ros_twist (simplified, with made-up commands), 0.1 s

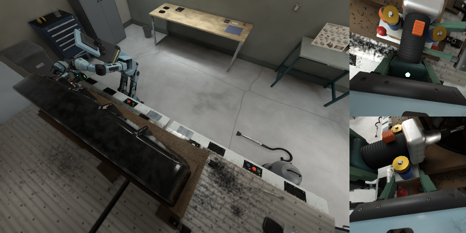R 619 -93 309, -1 78 -62, 100 1 0, 56. L 542 -45 342, 31 3 -95, 10 -99 0, 70. Base. Camera 936 1483 1383, -43 -25 -87, -50 86 1

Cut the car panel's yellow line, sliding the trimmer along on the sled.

right_twist: {linear: {x: -0.003, y: -0.029, z: 0.000}, angular: {x: 0.00, y: 0.00, z: 0.00}}
right_gripper: {position: 0.016}
left_twist: {linear: {x: 0.013, y: -0.029, z: 0.003}, angular: {x: 0.02, y: -0.07, z: 0.07}}
left_gripper: {position: 0.060}
cmd_vel: {linear: {x: 0.000, y: 0.000}, angular: {z: 0.00}}
